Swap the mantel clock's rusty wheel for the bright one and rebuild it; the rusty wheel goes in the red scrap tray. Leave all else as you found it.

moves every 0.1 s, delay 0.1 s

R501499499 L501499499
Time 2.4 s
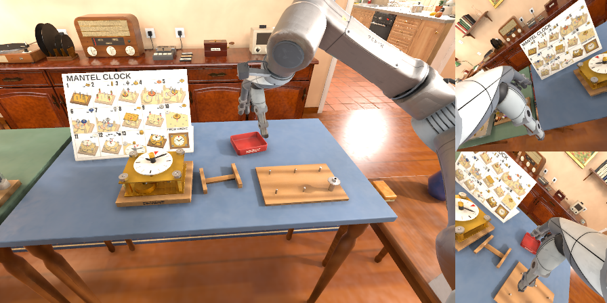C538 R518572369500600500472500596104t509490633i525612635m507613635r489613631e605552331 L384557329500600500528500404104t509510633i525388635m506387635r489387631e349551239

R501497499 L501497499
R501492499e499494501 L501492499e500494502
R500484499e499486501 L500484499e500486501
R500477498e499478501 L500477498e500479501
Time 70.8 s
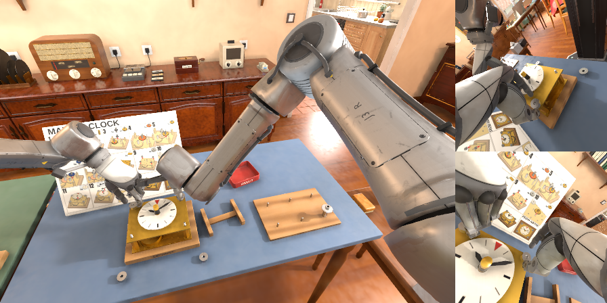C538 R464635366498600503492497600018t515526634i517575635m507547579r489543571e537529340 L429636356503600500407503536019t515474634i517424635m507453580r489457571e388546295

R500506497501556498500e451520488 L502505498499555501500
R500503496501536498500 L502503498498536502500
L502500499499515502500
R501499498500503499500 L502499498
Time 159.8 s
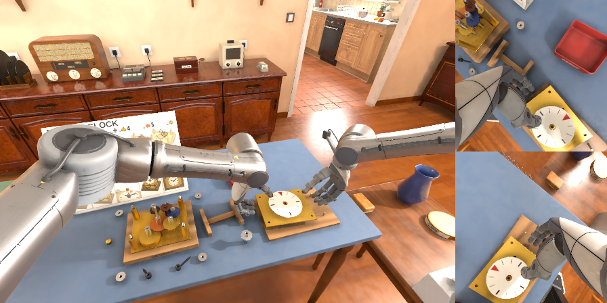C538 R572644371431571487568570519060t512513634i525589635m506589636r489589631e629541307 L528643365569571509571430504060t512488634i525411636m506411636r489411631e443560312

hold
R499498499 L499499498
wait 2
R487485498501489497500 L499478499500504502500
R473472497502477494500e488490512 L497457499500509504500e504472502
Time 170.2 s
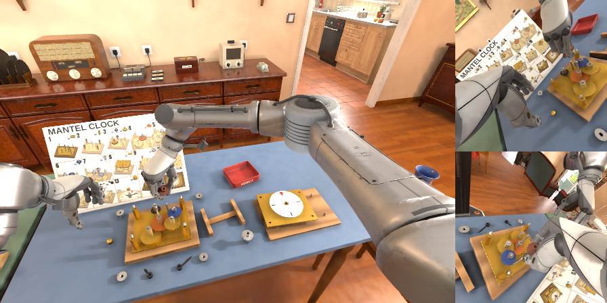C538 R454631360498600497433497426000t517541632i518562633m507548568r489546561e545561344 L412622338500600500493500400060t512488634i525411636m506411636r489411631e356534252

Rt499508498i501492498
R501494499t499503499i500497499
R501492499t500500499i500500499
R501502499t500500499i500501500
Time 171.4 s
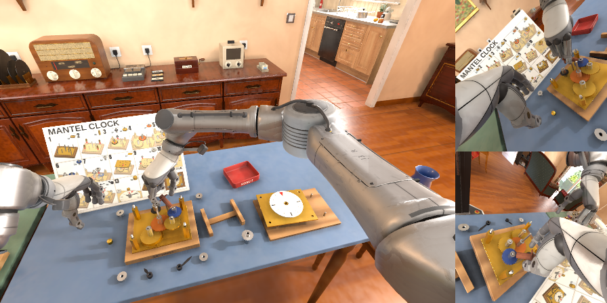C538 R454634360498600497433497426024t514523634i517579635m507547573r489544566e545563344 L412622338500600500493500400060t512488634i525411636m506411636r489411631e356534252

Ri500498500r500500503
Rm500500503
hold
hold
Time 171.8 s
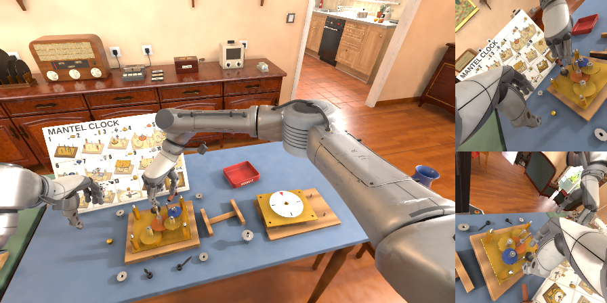C538 R454634360498600497433497426025t514522634i517580635m507547579r489543571e545563344 L412622338500600500493500400060t512488634i525411636m506411636r489411631e356534252

hold
hold
R502513499
R502526499e490516498
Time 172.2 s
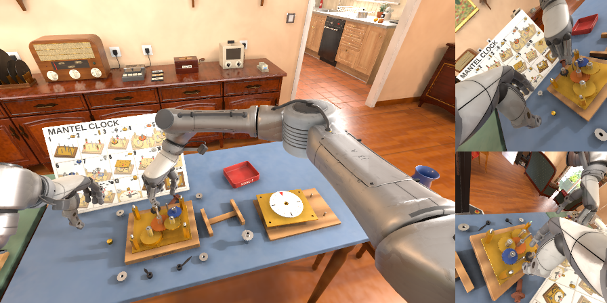C538 R454634360498600497433497426025t514522634i517580635m507547580r489543571e545563344 L412622338500600500493500400060t512488634i525411636m506411636r489411631e356534252

R501529499e489517497
R501521499
R501511499
hold
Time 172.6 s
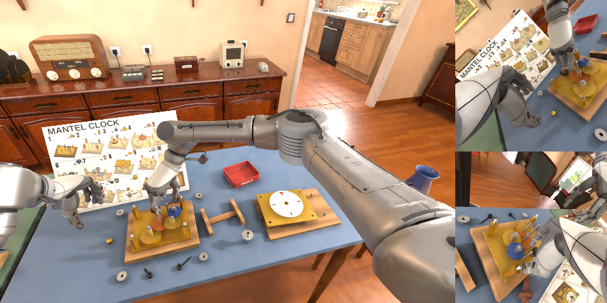C538 R454645360498600497433497426025t514522634i517580635m507547580r489543571e543569343 L412622338500600500493500400060t512488634i525411636m506411636r489411631e356534252

hold
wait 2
Rt501504500i500496500
hold
hold
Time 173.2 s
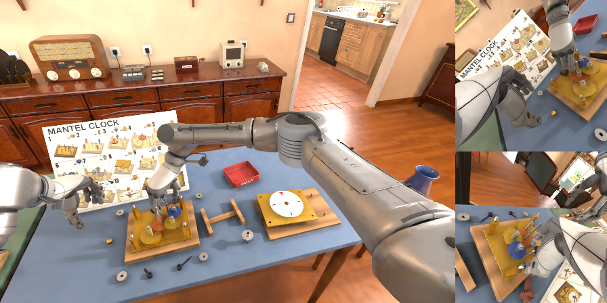C538 R454645360498600497433497426023t514524634i517578635m507547580r489543571e543569343 L412622338500600500493500400060t512488634i525411636m506411636r489411631e356534252

Rt500503500i499496500
hold
Rt501503500i500496500
Rt500503500i500496500
R502497499i500496500
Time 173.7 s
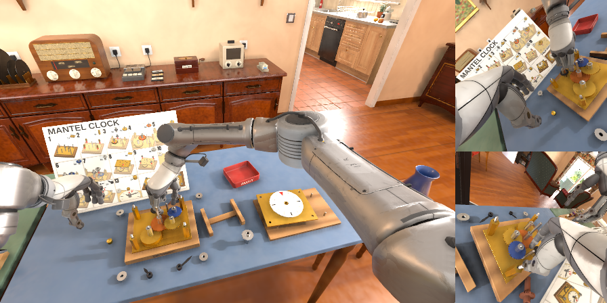C538 R454645360498600497433497426017t515528634i516574635m507547580r489543571e543569343 L412622338500600500493500400060t512488634i525411636m506411636r489411631e356534252

R502494499t500503500i500496500
R501489499t500503500i500495500
R501484499t500503500
R501479499t500503500i500495500
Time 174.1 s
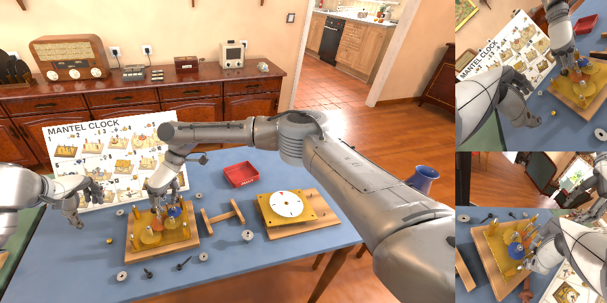C538 R454643360498600497433497426011t515531634i517569635m507547580r489543571e543568343 L412622338500600500493500400060t512488634i525411636m506411636r489411631e356534252

R502476499t500503500i500495500
R502475499t501503500i501495500e501486501
R501477499t501503500i501495500e498487501
R501485500t501503500i501495500e498493500
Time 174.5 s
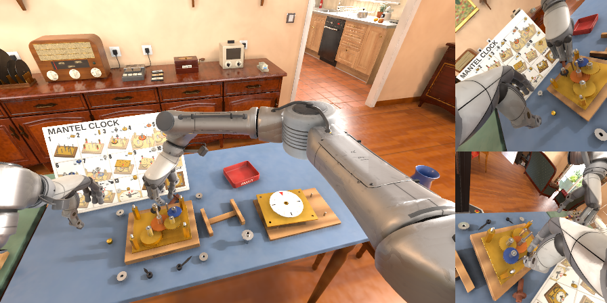C538 R454635360498600498433497426004t516534634i517563636m507547580r489543571e545563344 L412622338500600500493500400060t512488634i525411636m506411636r489411631e356534252

Rt500503500i500495500e496501500
Rt500503501i500495500
Rt500503501i500496500
Rt501504500
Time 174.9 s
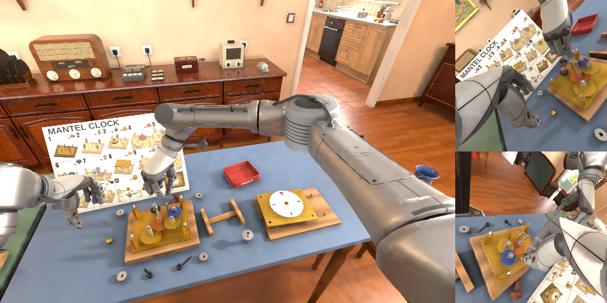C538 R454631360498600497433497426000t516538634i518558636m507547580r489543571e545561344 L412622338500600500493500400060t512488634i525411636m506411636r489411631e356533252

Rt501506500
Rt501506500
Rt500502500i500499500
R501498499t500503499i500496499
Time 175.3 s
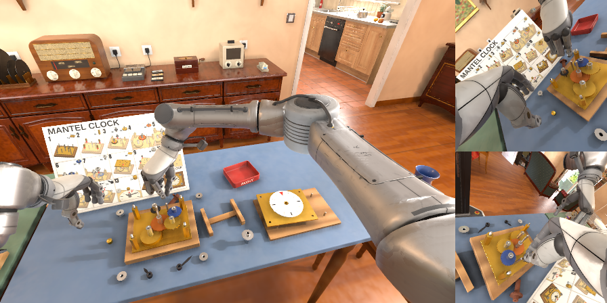C538 R454631360498600497433497426000t517542635i518556636m507547580r489543571e545561344 L412622338500600500493500400060t512488634i525411636m506411636r489411631e356533252

R501493499t499497499i500502500
R502491498t498487500i499514501
R502502498t497481499i498523500
R501516499t497483499
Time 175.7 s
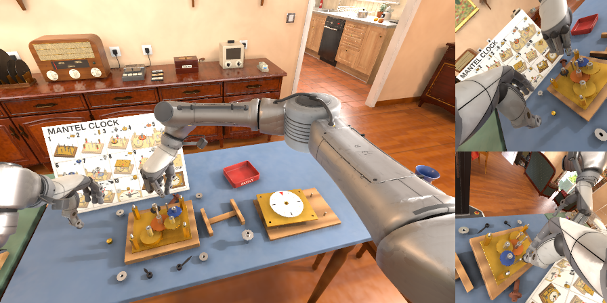C538 R454629360498600498433497426000t517539635i518559636m507547580r489543571e546560344 L412622338500600500493500400060t512488634i525411636m506411636r489411631e356533252

R501516499i499512499
hold
Rt500499500
hold
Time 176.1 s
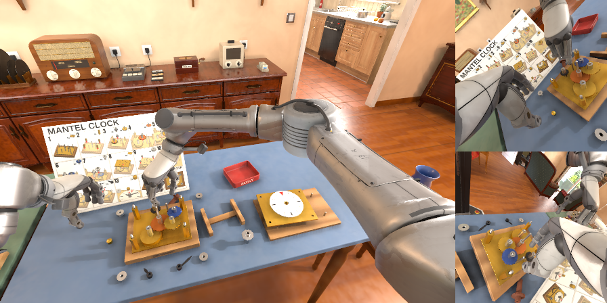C538 R454634360498600497433497426024t514523634i516579636m507547580r489543571e545563344 L412622338500600500493500400060t512488634i525411636m506411636r489411631e356533252

hold
hold
R501513500e494508498
R501527500e490516497
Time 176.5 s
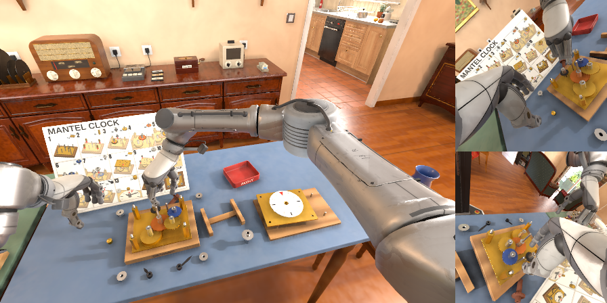C538 R454634360498600498433497426025t514522634i516579635m507547580r489543571e545563344 L412622338500600500493500400060t512488634i525411636m506411636r489411631e356533252

R501530499e490519496
R501522499e491516497
R501511499
hold
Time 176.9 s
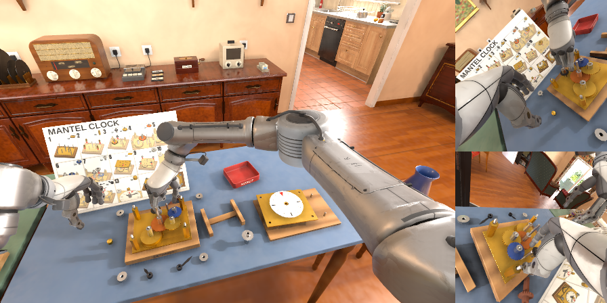C538 R454645360498600497433497426025t514522634i516579635m507547580r489543571e543569343 L412622338500600500493500400060t512488634i525411636m506411636r489411631e356534252

R501499498
hold
Rt500501500i500498500
Rt501504500i500495500
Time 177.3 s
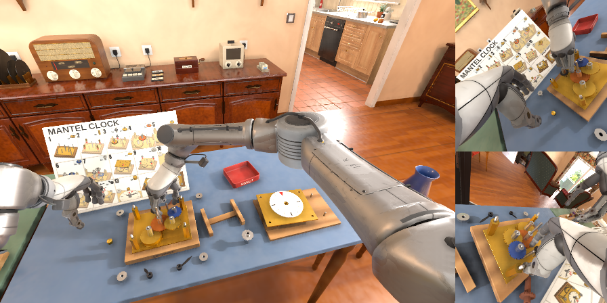C538 R454646360498600498433497426025t514522634i516579635m507547580r489543571e543570343 L412622338500600500493500400060t512488634i525411636m506411636r489411631e356534252

Ri500495500
Rt501504500i500495500
Rt501503501i500495500
Ri500495500
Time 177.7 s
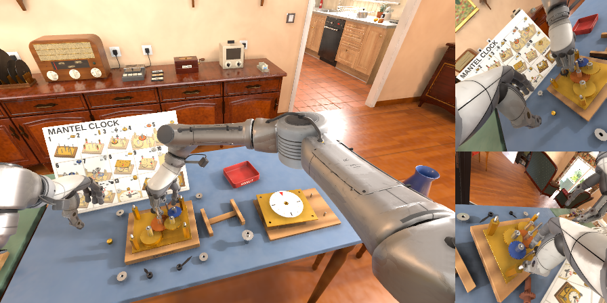C538 R454646360498600497433497426018t515526634i516574636m507547580r489543571e543570343 L412622338500600500493500400060t512488634i525411636m506411636r489411631e356534252

Rt501503500i500494500
Rt501505500i500494500
R501498499t501505500i500494500
R502497499t501504500i501494500
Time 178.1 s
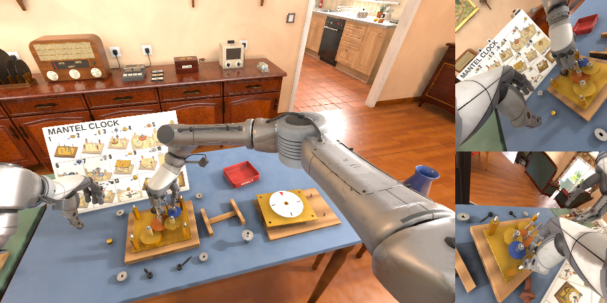C538 R454646360498600497433497426010t515531634i517567636m507547580r489543571e543570343 L412622338500600500493500400060t512488634i525411636m506411636r489411631e356534252

R502494499t501505500i501494500
R501489499t501505500i501494500
R501484499t501505500i501494500
R501479499t501505500i501494500
